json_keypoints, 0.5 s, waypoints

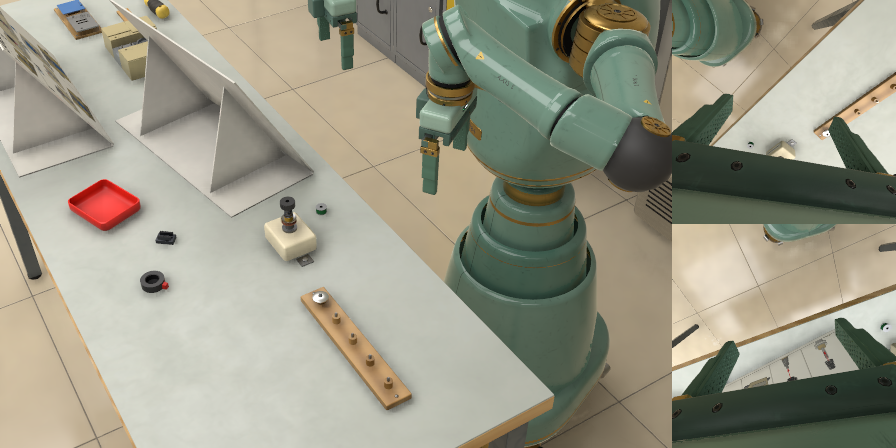R 361 -177 189, 0 0 -100, 0 100 0, 110. L 354 271 221, 0 -1 -100, 74 67 0, 110. Base. Camera 872 1236 1032, -25 -72 -65, -93 36 -3
{"right": {"points": [361.5, -177.0, 309.2, 361.3, -242.0, 189.3, 361.2, -112.0, 189.2]}, "left": {"points": [354.2, 271.3, 341.4, 402.7, 314.0, 221.2, 306.0, 227.1, 221.6]}, "base": [0.0, 0.0, 0.000]}

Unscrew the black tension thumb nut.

{"right": {"points": [360.9, -177.0, 309.5, 360.8, -242.0, 189.5, 360.8, -112.0, 189.5]}, "left": {"points": [353.7, 271.3, 341.6, 402.3, 314.0, 221.4, 305.5, 227.1, 221.8]}, "base": [63.4, -5.3, -0.082]}
